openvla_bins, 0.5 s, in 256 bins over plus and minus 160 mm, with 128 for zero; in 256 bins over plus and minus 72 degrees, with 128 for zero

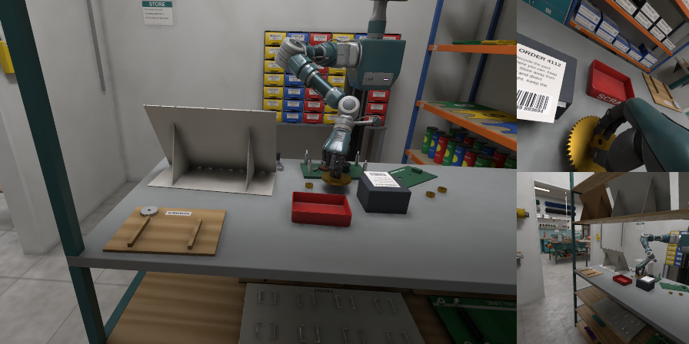R 264 4 1020, -3 92 39, -47 33 -82, 16, tips 15 30 124, 24 60 125, 5 62 125, -10 42 56, -22 42 51. Base. Camera 455, 2 -92 -39

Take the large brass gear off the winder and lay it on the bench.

128 135 131 128 128 128 3 128 128 128 128 128 128 128 128 128 128 128 128 128 128 128 128 128 128
